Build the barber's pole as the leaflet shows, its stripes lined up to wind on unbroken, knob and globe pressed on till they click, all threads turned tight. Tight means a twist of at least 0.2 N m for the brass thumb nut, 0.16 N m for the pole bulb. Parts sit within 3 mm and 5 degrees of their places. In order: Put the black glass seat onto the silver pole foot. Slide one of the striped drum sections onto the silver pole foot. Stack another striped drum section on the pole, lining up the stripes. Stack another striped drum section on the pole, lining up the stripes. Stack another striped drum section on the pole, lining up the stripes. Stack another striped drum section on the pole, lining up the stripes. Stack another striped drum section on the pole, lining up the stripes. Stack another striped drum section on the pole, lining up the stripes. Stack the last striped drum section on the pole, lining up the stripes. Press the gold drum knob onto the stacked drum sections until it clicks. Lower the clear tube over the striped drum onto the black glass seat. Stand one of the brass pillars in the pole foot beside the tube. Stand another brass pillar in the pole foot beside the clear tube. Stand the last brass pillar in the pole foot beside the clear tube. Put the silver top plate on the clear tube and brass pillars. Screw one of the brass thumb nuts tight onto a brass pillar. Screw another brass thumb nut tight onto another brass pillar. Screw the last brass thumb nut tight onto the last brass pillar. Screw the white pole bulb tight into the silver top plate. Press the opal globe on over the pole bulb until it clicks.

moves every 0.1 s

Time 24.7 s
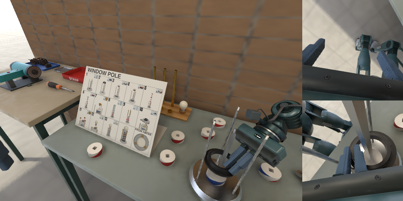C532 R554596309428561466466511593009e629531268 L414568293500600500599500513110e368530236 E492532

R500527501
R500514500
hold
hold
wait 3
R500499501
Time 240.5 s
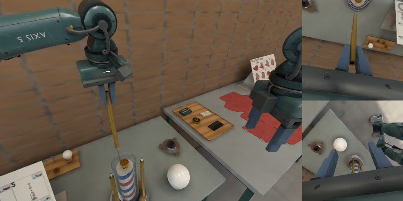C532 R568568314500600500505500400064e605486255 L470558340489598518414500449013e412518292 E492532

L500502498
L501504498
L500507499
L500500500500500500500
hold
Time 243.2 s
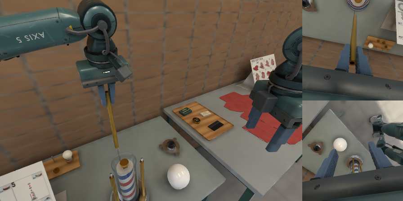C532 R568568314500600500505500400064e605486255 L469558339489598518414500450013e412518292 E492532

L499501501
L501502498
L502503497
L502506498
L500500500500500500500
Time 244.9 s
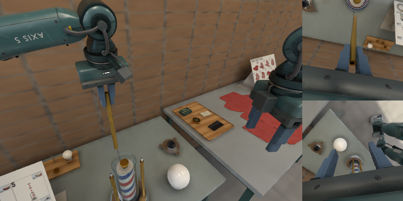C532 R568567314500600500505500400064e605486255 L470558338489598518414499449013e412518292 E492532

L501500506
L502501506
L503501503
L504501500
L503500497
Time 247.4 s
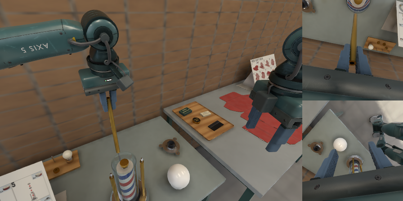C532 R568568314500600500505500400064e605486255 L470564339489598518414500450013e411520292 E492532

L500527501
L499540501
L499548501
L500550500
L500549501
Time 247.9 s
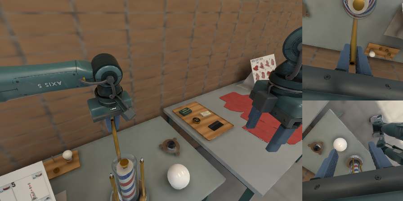C532 R568567314500600500505500400064e605486255 L470586339489598518414499450013e409530294 E492532

L500550502
L500551503
L499552504
L499548503
L499540501500500500500
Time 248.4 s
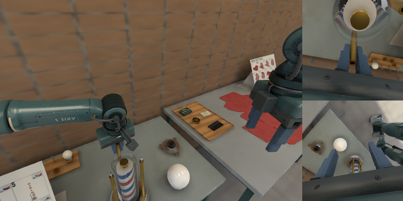C532 R568568314500600500505500400064e605486255 L470612339489598518413500450013e410543296 E492532

L498528501
L498517501
L499508501
hold
hold
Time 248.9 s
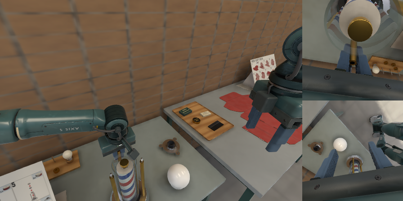C532 R568567314500600500505500400064e605486255 L470618339489598518413499450013e411548297 E492532

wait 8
L499501501
hold
L499503501
L499505501
L500500500
L499500501
hold
hold
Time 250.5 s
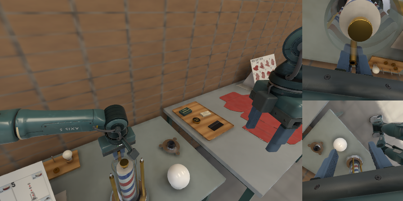C532 R568568314500600500505500400064e605486255 L470618339489598518413499450013e411548296 E492532

hold
hold
L500500500
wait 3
L500500500500500500510
L500500500500500500509
hold
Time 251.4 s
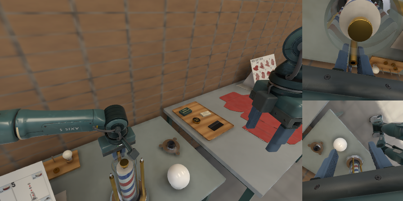C532 R568567314500600500505500400064e605486255 L470618339489598518413499450022e411548296 E492532

hold
hold
L499487501
L499470501
L500458501
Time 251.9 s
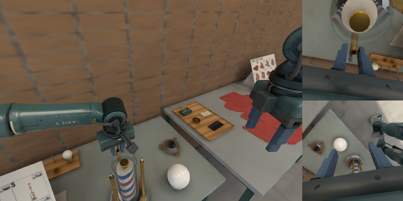C532 R568567314500600500505500400064e605486255 L470610339489598518414500450022e410545296 E492532

L501457500
L500470500
L500488500
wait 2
L500500500
hold
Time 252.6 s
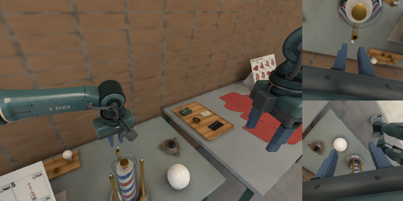C532 R568568314500600500505500400064e605486255 L470600339489598518413499450022e409539296 E492532

L500501500500501500500
L499506501500506500500
L499511500500510500500
L499513500500510500500
L499514500500506500500
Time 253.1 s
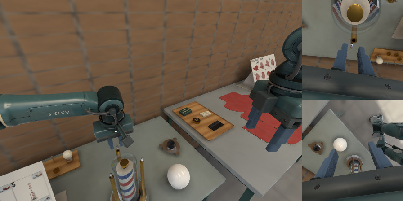C532 R568567314500600500505500400064e605486255 L470604339491598519408499461022e408541295 E492532

L500516500500503500500
L500514500
L500508500
hold
hold
hold
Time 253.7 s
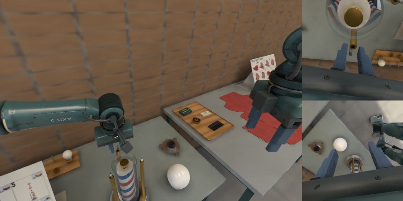C532 R568568314500600500505500400064e605486255 L470609339491598519407499462022e408544295 E492532

L500502500
L500504500
L500506500
L500506500
L500506500
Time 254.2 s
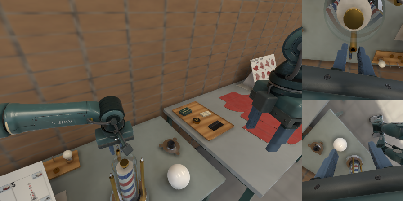C532 R568568314500600500505500400064e605486255 L470611339491598519407499462022e408545295 E492532

L500505500
L500505500
L500506500
L500506500
L500506500
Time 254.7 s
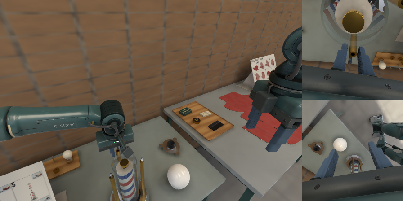C532 R568568314500600500505500400064e605486255 L470614339491598519407499462022e409547295 E492532

L500506500
L500506499
L500504499
hold
hold
L500500500500500500496
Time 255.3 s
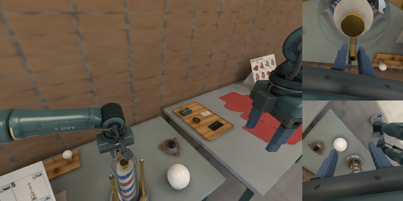C532 R568568314500600500505500400064e605486255 L470616339491598519407499462022e409548295 E492532

hold
L500500500500500500496
hold
L500500500500500500496
hold
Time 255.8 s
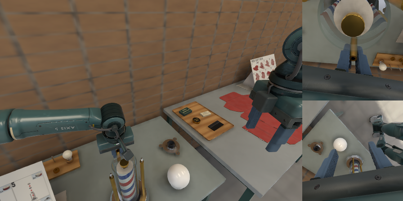C532 R568568314500600500505500400064e605486255 L470616339491598519407499462013e409548295 E492532

hold
hold
L500497500500500500497
L500493500
L500488501
L500484501
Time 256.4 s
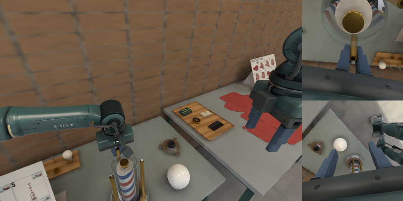C532 R568568314500600500505500400064e605486255 L470613339491598519407499462013e409547295 E492532

Re500500500 L500478500e500485500
L500473500
L500469500
L500467500
L499464500
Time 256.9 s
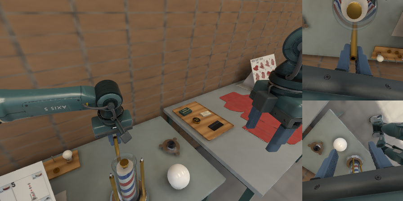C532 R568568314500600500505500400064e605486255 L470597339491598519407499462013e408539295 E492532

L498461500
L499459500
L500459500
L500459501
L500459501
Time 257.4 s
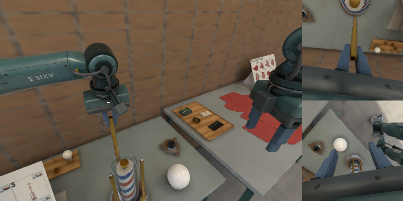C532 R568568314500600500505500400064e605486255 L469576339491598519407499462013e408529293 E492532

L500460500
L501459500
L500459501
L500461501
L500469501
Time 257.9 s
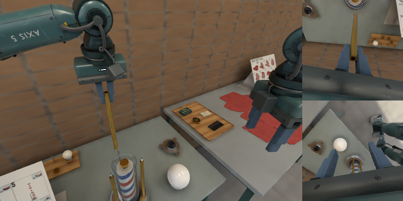C532 R568568314500600500505500400064e605486255 L469555339492598519407499462013e411519291 E492532

L500478500
L500488500
hold
hold
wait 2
L500511504501500500500
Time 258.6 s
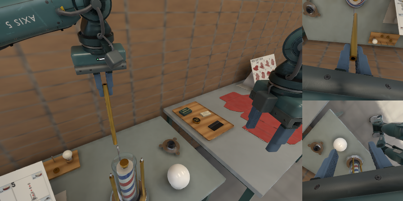C532 R568568314500600500505500400064e605486255 L470550339491598519407499462013e412516291 E492532

L500519508
L500515506501500500500
hold
L500500500
hold
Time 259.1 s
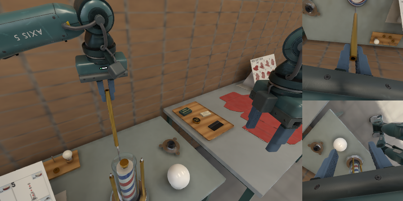C532 R568567314500600500505500400064e605486255 L470556341491597521407500462013e412519292 E492532

hold
L501501500
L501502500
L501503500
L500505500
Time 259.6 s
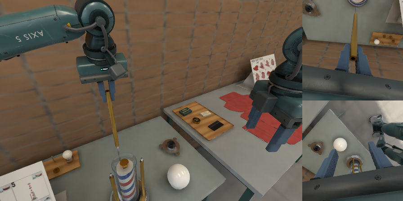C532 R568568314500600500505500400064e605486255 L470557341491597521407500462013e412519292 E492532

L500506500
L500506500
L500505500
L500505500
L500505500
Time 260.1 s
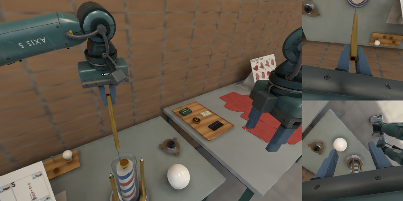C532 R568568314500600500505500400064e605486255 L470560341491597521407500462013e411521292 E492532

L500506500
L500505500
L500503500
hold
hold
hold
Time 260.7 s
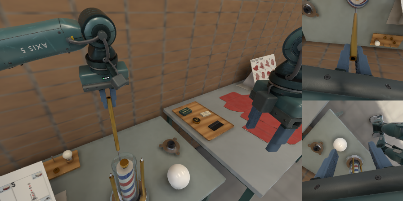C532 R568568314500600500505500400064e605486255 L470562341491597521407500462013e411522292 E492532

L500507500
L500518500
L499532500
L499542499
L500548499
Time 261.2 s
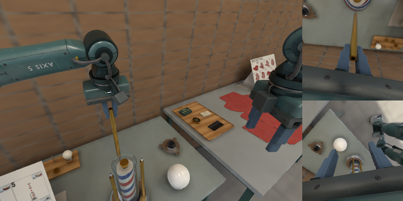C532 R568568314500600500505500400064e605486255 L470574341491597521407500462013e409528293 E492532

L500550499
L499550499
L499550499
L500549500
L500549499
